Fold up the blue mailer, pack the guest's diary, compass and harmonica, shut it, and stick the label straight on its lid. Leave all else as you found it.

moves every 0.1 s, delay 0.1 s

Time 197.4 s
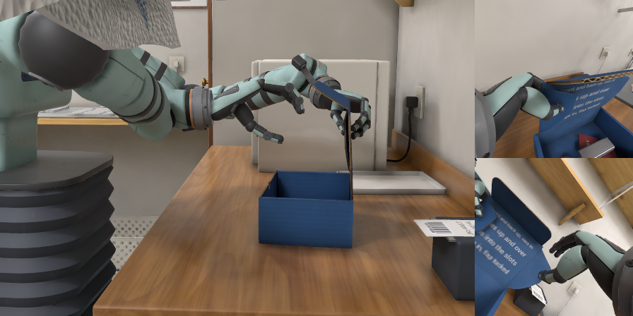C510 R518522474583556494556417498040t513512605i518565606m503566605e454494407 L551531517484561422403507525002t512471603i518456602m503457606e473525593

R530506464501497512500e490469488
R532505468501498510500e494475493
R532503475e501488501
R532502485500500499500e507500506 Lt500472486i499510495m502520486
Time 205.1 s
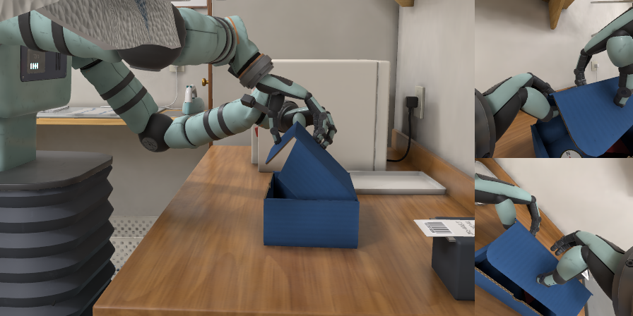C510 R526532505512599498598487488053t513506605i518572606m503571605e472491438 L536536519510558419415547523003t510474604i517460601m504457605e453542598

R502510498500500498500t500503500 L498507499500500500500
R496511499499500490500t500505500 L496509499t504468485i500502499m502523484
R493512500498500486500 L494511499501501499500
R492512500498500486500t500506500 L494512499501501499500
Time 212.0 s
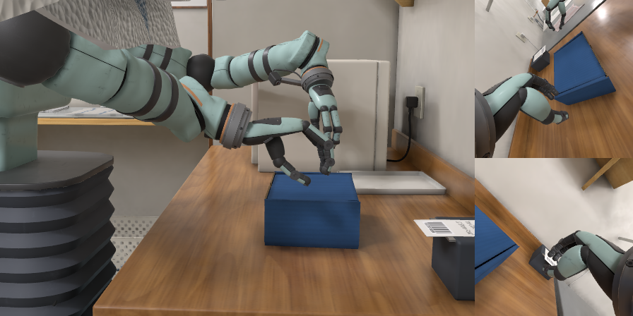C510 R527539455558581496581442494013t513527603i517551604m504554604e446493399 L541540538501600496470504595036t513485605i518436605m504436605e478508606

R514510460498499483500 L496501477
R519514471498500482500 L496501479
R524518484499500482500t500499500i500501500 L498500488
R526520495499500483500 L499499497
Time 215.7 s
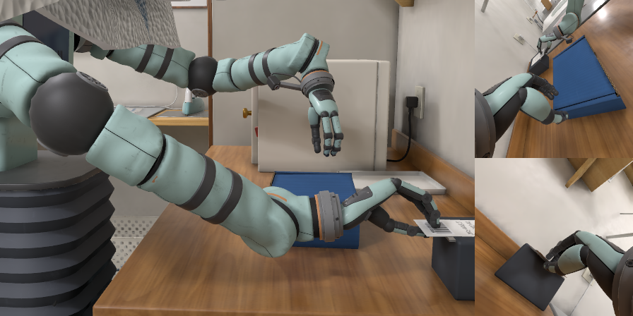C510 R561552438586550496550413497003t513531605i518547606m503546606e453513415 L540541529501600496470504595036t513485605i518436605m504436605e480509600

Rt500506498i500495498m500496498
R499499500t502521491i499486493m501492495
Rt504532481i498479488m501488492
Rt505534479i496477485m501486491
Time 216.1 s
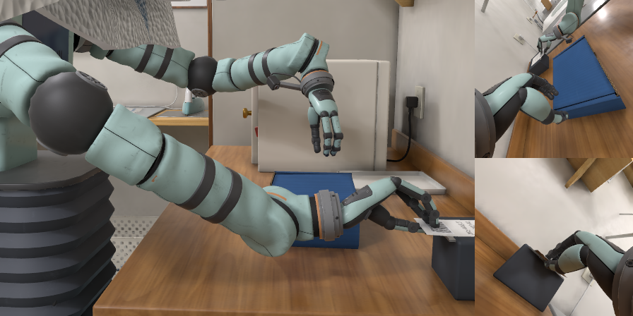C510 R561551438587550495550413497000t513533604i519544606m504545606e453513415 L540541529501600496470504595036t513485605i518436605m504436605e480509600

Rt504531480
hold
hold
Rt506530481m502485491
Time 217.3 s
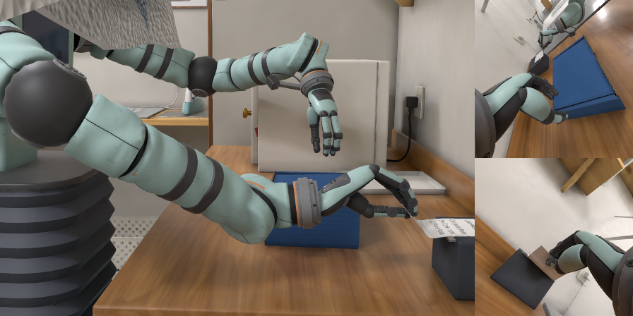C510 R553546438587550496550413497000t513538602i518544605m503544605e449509408 L540541529501600496470504595036t513485605i518436605m504436605e480509600

R481473501
R479471502
R479471506e490484486
R479472510e494485490
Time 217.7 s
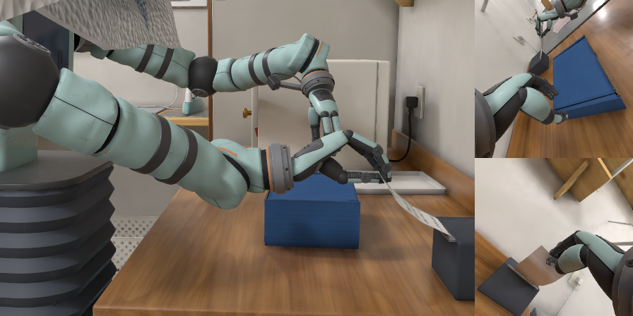C510 R544535439586550495550414497000t513539602i517545605m503544605e442503400 L540541529501600496470504595036t513485605i518436605m504436605e480509600

R482477520t504524486i498474484m502485490e499493497
R487484531500501500500e506503506
R491490538e513511513
R493494541500501499500e517515518
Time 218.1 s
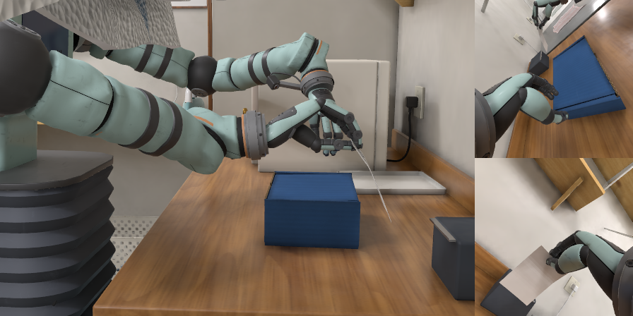C510 R537526449586550495550414496000t513539602i518544605m503544605e441500398 L540541529501600496470504595036t513485605i518436605m504436605e480509600

R494496542500502499500e518517522
R495496542e518518525
R494496542500501500500e517518526
R494496542e517518528
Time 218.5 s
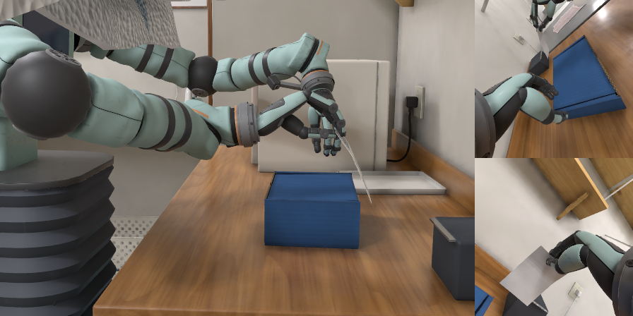C510 R535525468586550493550413495000t513539602i518544605m503544605e448507407 L540541529501600496470504595036t513485605i518436605m504436605e480509600

R494495542500501500500e516516531
R494496541e515516533
R494496542500501499500e514515535
R494496540e513513536
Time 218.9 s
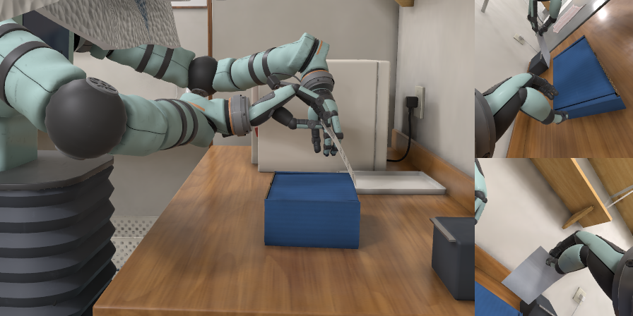C510 R533524487586550491550413494000t513539602i518544605m503544605e455515420 L540541529501600496470504595036t513485605i518436605m504436605e480509600

R495496536500501500500e510510533
R495497529t503524486m502485490e507507528
R496498516
R498498504500500500500
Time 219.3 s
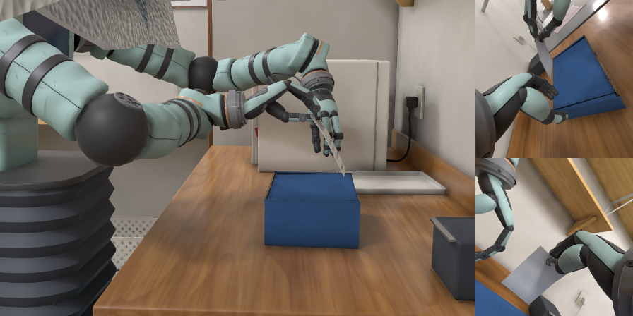C510 R531523502586550490549413494000t513538602i518544605m503544605e460520435 L540541529501600496470504595036t513485605i518436605m504436605e480509600

hold
hold
hold
hold
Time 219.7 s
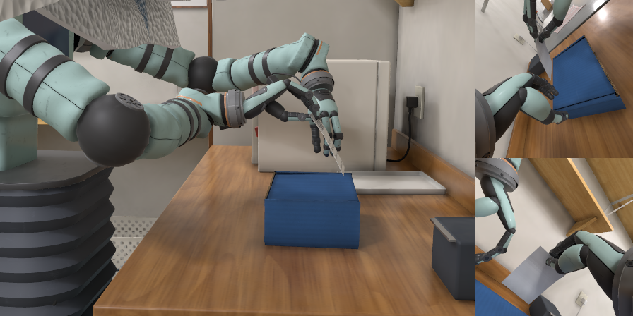C510 R531523502586550489550413494000t513538602i518544605m503544605e460520436 L540541529501600496470504595036t513485605i518436605m504436605e480509600

R498499499
hold
Rt502523487i498474483
hold
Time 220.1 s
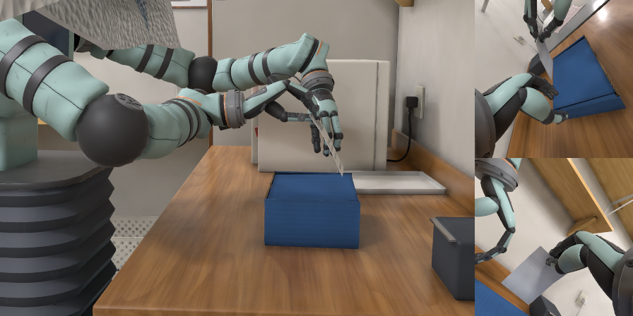C510 R531523502586550490549413494000t513538602i518544605m503544605e460520436 L540541529501600496470504595036t513485605i518436605m504436605e480509600

hold
R502507500500497500500
R504515501499494500500
R501515501499495500500
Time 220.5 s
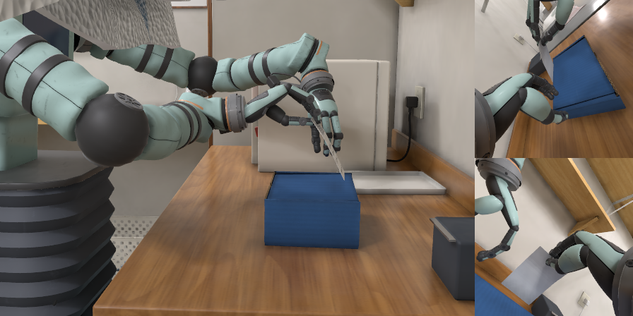C510 R532526502586550492550413496000t513538602i517544605m503544605e460520435 L540541529501600496470504595036t513485605i518436605m504436605e480509600

R496513500 L499499497
R490511501 L497500487500502500500
R485510502e496507500 L496501476500504500500
R485511501 L495502466500506500500
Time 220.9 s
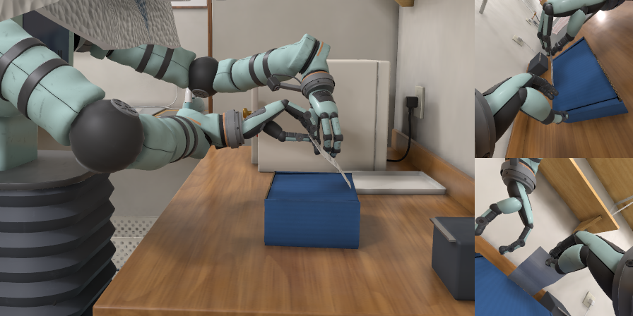C510 R529532503586550495550413498000t513537602i517544605m503543605e458522434 L539542525501600496472504596036t513485605i518436605m504436605e480510598

R487513500 L494503460500507500500
R489514500 L494503459501507499500
R490515500 L494504461500507499500
R492514501 L495509470500505500500
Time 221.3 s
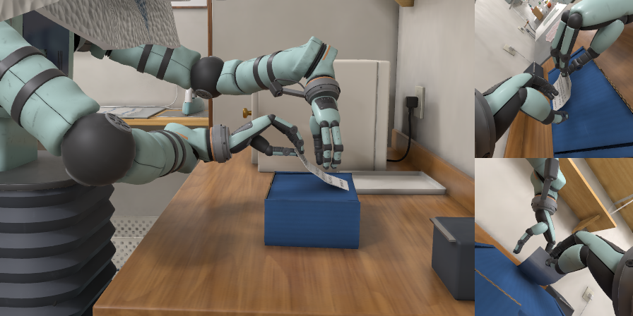C510 R524539503586550494550413498000t513537602i517544605m503543605e455526434 L538544508501600497482503598036t513485605i518436605m504436605e483509585

R495513501 L497513482500503500500
R496512501e499502502 L498513492
R497511501 L498510498
L499505501
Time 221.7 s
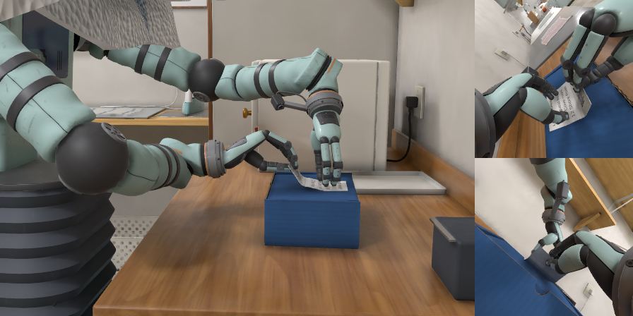C510 R522545503587550495550413498000t513537603i517543605m503543605e453529435 L537549500500600497486503599037t513485605i518436605m504436605e484511576

R499500500
L499503501
hold
Rt501519491i499480489m501489493
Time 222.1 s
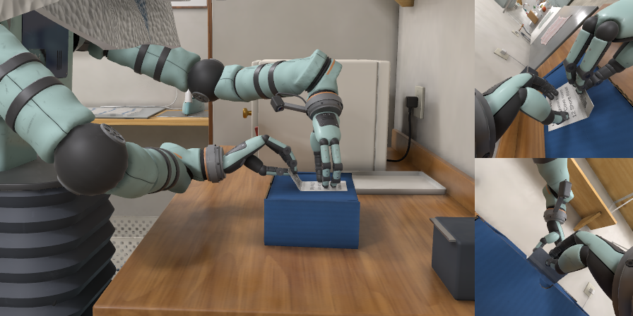C510 R522546503586550494550413498000t513537603i517543605m503543605e453529436 L537550500500600497486503599037t513486604i518436605m504436605e483511575

Rt500507497i500493497m500496498
Rt500499500i500501500m500501500
Rt500499500i500501500m500501500
Rt500499500i500502500m500502500
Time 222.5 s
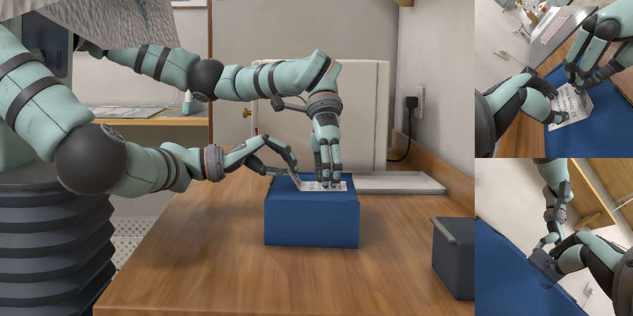C510 R522546503586550494550413498000t513535603i518545605m503544605e453529436 L537550500500600497486503599037t513485604i518436605m504436605e483511575

Rt500498500i500502500m500502500 Lt500499500
Rt500494500i500506500m500507500
Rt500487501i500510500m500511500
Rt500485501
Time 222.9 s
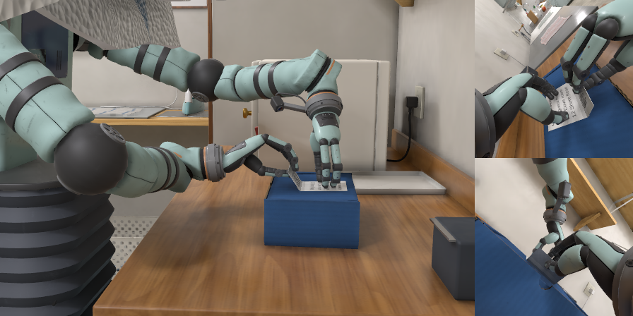C510 R522546503587550494550413498004t512532603i518549605m503549605e453529435 L537550501500600497486503599037t513485604i518436605m504436605e483511575

Rt501484501
Rt500486501
Rt500490501i500501500
hold
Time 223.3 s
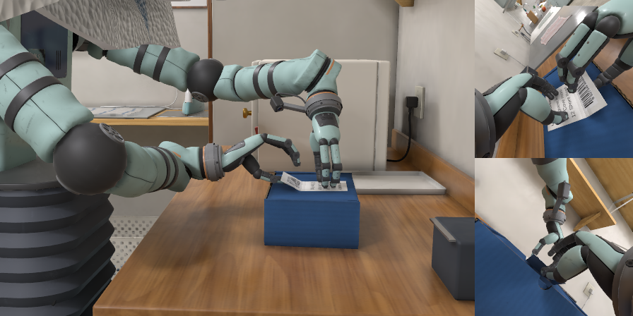C510 R522546503586550495550413498027t513517604i518556605m503556605e453529435 L537550501501600497486503599036t512485604i518436605m504436605e483511575

Rt500498501
Rt500499501 Lt501500501
Rt500500501
R500500500t499501501
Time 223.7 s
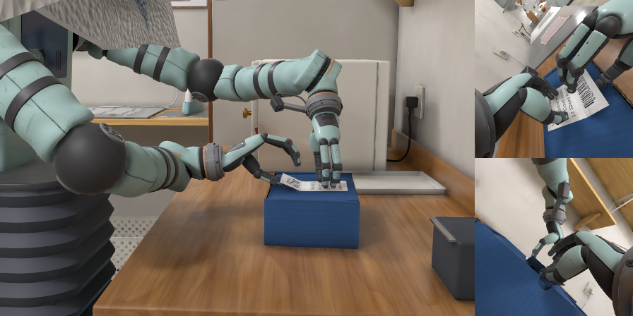C510 R522546503586550495550413498028t513516604i518557605m503556605e453529435 L537550501501600497486503599036t512485604i518436605m504436605e483511575

R496501500t499502501
R492501501t499502500
R489500501t499501500
R486499502t499500500
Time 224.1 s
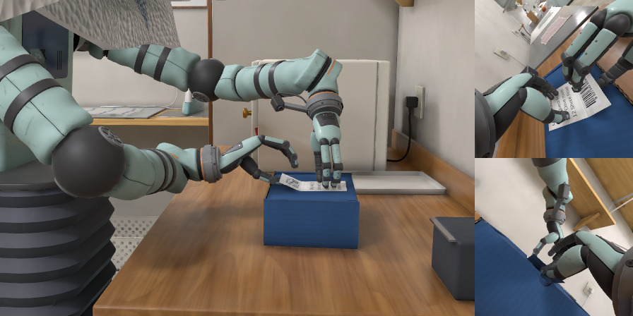C510 R520547504586550494550413498024t513520605i518557605m503556605e452530435 L537549500500600497486503599037t514485605i518436605m504436605e484511575

R483498502
R481497499t500502499
R482493487501501502500e492499484
R483490473501502505500e491494473 Lt499500499
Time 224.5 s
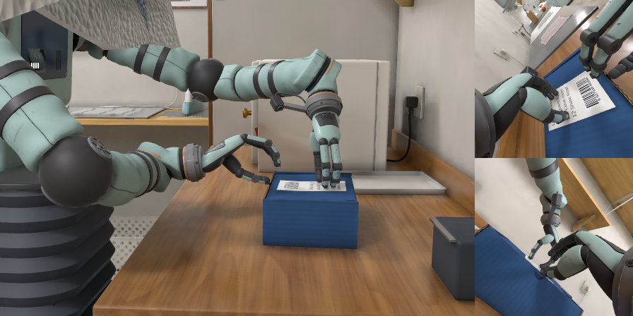C510 R512546503586550495550414497023t512521605i518557605m503556605e449533434 L537549500500600497486503599036t513485605i518436605m504436605e483511575

R486487464501502507500
R488486459501502508500 L499501501
R489486458500503507500e484485463 L495494501
R489486459500503507500e484482465 L490488502t498499500
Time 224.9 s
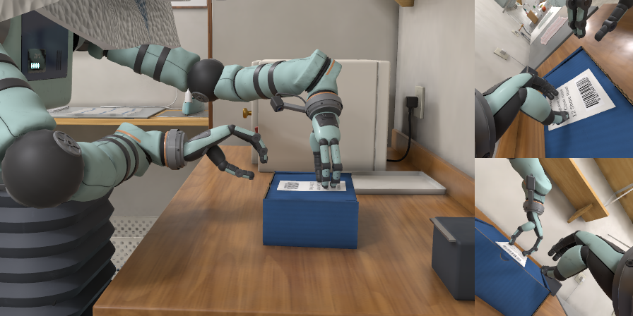C510 R506541487580560493560420495022t513522604i518557605m503556605e443529420 L536549500500600497486503599037t513485604i518436605m504436605e483511575

R490487465501503506500e485482470 L480489504t500500501
R491490473501502505500e488485477 L472495505
R494494486e493491488 L476501505
R498497496 L484506503
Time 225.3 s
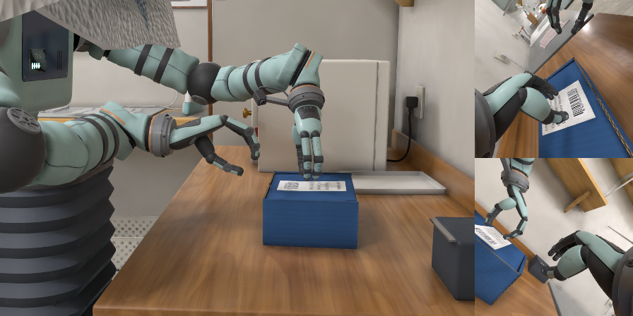C510 R502537472574567492566426492022t513522604i518557605m503556605e436522406 L528547502501600497486503599037t512485605i518436605m504436605e482513582

L491508502
L496509501
L498505501
R499499501
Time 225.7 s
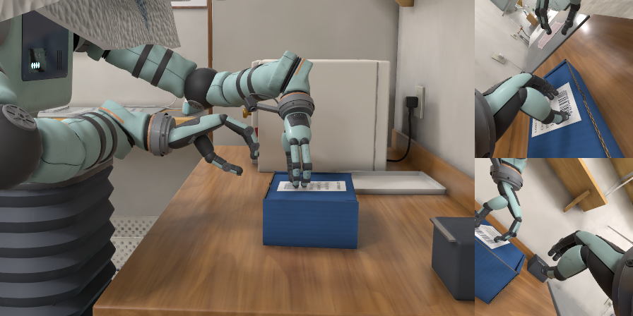C510 R502537472574567491566426492022t513522604i518557605m503556605e436521405 L525550502501600496486504599037t513486605i518436605m504436605e480516585

hold
hold
Lt502500499
hold
L499502500
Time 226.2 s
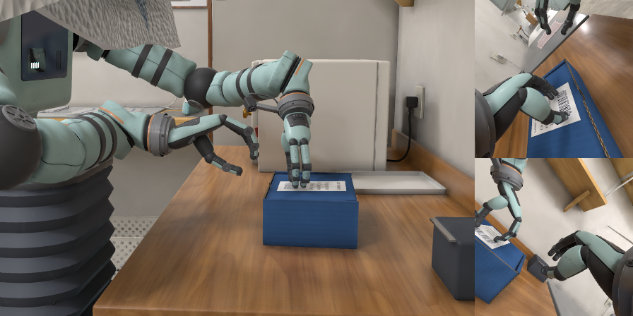C510 R502537472574567491566425492022t513522604i518557605m503556605e436521405 L524550502500600497486503599036t512485604i518436605m504436605e480515585

R500499501
Lt502500501
hold
Lt502499501
hold
Rt500494500i500507500m501507500 L499497501t503506500i500493500m500494500
Rt500488500i500512500m501512500 L499490501t503510500i500491500m500491500
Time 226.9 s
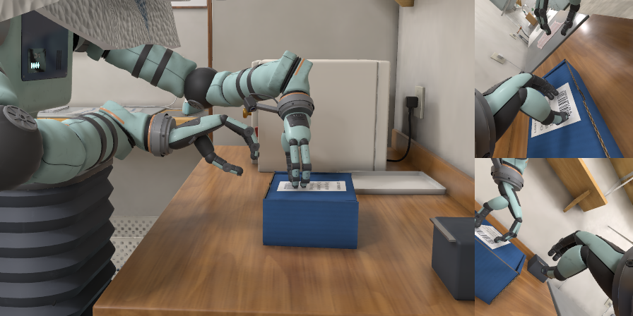C510 R502537472574567491566425492023t513521604i518557605m503557605e436521405 L524550502500600497486503599037t512485604i518436605m504436605e480515585

Rt500486500i500514500m500514500 L499483508499498500500t501509500
Rm500510500 L499480521499494499500t499504500
Ri500505500 L499482532499490499500t498501500e494499530
L498484539498488500500
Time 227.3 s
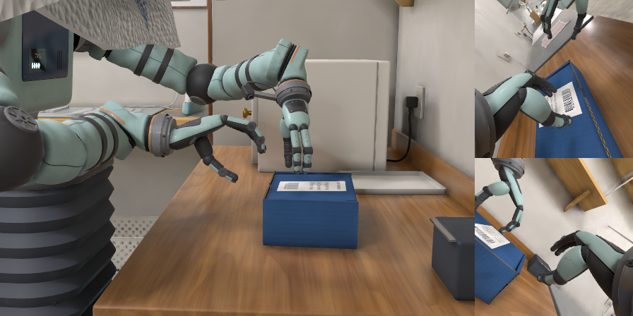C510 R502537472574567492566425492051t512508604i518571605m503571605e436521405 L525543508502600496480504598054t514494604i518428605m504428605e481513590

L499486541498488500500
L500486541499488500500
L499486541499487500500
L498487541499487500500
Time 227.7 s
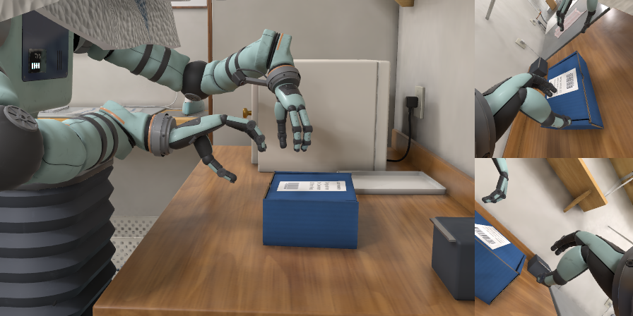C510 R502537472574567491566425492053t512507604i518572605m504572605e436521405 L524537526503600494461507592054t513494604i518428605m504427605e475512607

L499488538499489500500
L499489531499491500500
L499492520499494500500
L499496508500497500500
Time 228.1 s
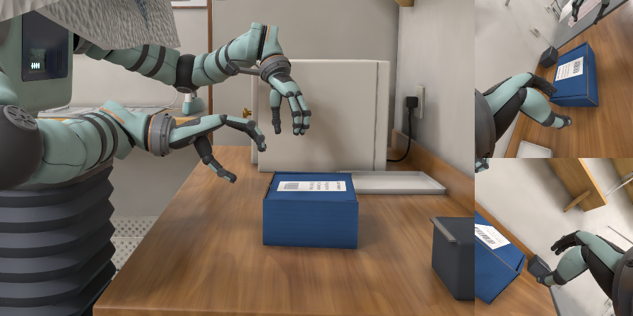C510 R502537472574567491566425492053t512507604i518572605m504572605e436521405 L524533542505600492447509584054t513494604i518428605m504427605e468509620

L499499501
hold
hold
hold
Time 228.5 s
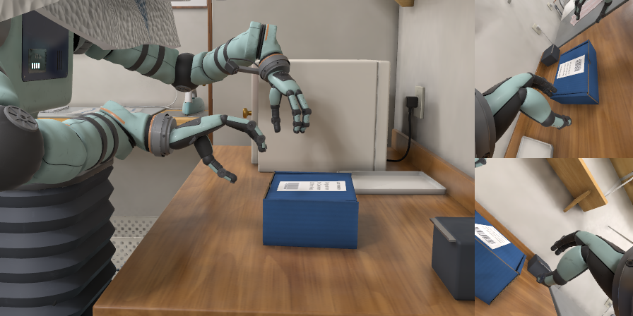C510 R502537472574567491566425492053t512507604i518572605m504572605e436521405 L524533543505600493446509584054t513494604i518428605m504427605e467508622

hold
R498498500
hold
hold
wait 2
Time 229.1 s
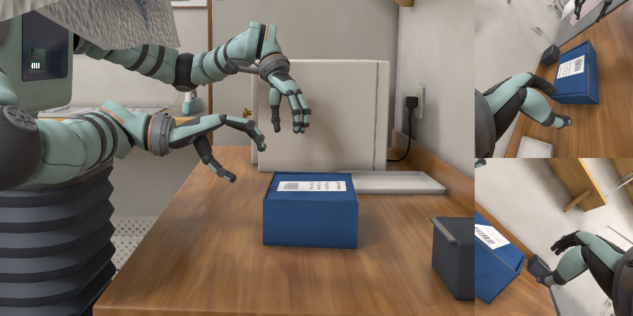C510 R502537472574567491566425492053t512507604i518572605m504572605e436521405 L524533543505600493446509584054t513494604i518428605m504427605e467508622

hold
hold
hold
hold
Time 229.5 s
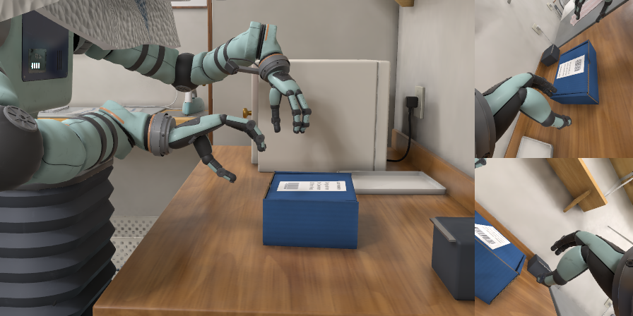C510 R502537472574567491566425492053t512507604i518572605m504572605e436521405 L524533543505600493446509584054t513494604i518428605m504427605e467508622

done
